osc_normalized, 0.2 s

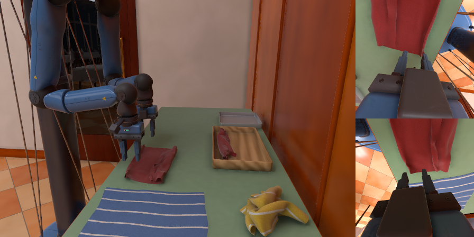R 298 -243 79, 2 0 -100, 100 0 2, 38. L 298 -8 80, 3 0 -100, -100 1 -3, 38. Base. Camera 568 -1043 468, -12 95 -29, 99 13 -1

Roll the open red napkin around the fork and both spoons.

[-0.032, 0.014, 0.003, -0.001, 0.026, -0.002, 0.19, -0.025, -0.002, -0.001, 0.003, 0.038, 0.001, 0.19, 0.000, 0.000, 0.000]
